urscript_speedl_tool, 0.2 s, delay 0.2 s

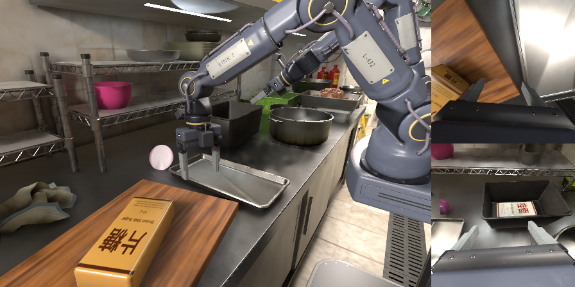R 183 171 1003, -62 64 45, 53 -8 84, 110. L -34 300 596, 5 100 -8, 84 0 55, 83. Camera 406, 1 35 94, 100 -2 0

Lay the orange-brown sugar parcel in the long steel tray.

speedl(in_tool([0.000, 0.000, 0.000, 0.00, 0.00, 0.00]), a=5) # right
rq_move(1) # right
speedl(in_tool([-0.095, -0.191, -0.039, 0.02, 0.06, 0.38]), a=5) # left
rq_move(0) # left
